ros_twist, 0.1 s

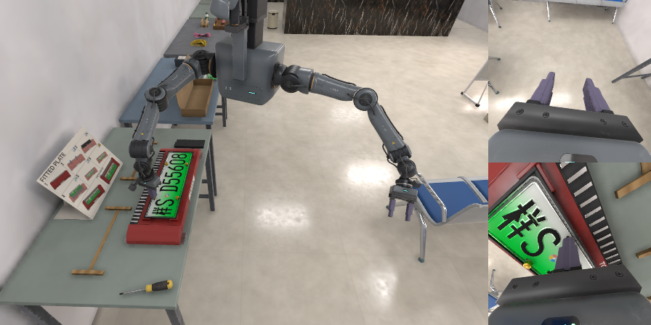R 621 -230 96, -2 0 -100, 3 -100 0, 0. L 355 844 177, 79 7 -61, 9 -100 0, 56. Base. Camera 1284 530 1100, -70 -30 -66, -40 92 1

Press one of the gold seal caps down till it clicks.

right_twist: {linear: {x: 0.000, y: 0.000, z: 0.040}, angular: {x: 0.00, y: 0.00, z: 0.00}}
right_gripper: {position: 0.000}
left_twist: {linear: {x: 0.000, y: 0.000, z: 0.000}, angular: {x: 0.00, y: 0.00, z: 0.00}}
left_gripper: {position: 0.056}
cmd_vel: {linear: {x: 0.000, y: 0.000}, angular: {z: 0.00}}
